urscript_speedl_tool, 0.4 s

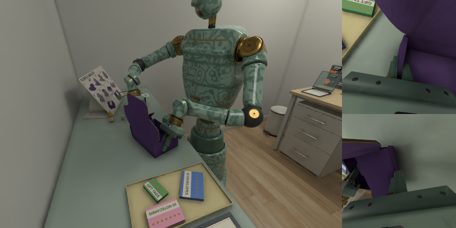R -179 434 784, 17 92 -36, -59 39 71, 0. L -42 480 585, -44 82 -37, -64 1 77, 9. Base. Camera 1314, 0 46 89, 100 1 0

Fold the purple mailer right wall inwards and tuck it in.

speedl(in_tool([0.002, 0.039, -0.028, 0.32, 0.00, 0.03]), a=5) # right
rq_move(254) # right
speedl(in_tool([0.000, 0.000, 0.000, 0.00, 0.00, 0.00]), a=5) # left
rq_move(254) # left
set_base([0.000, 0.000, 0.000])
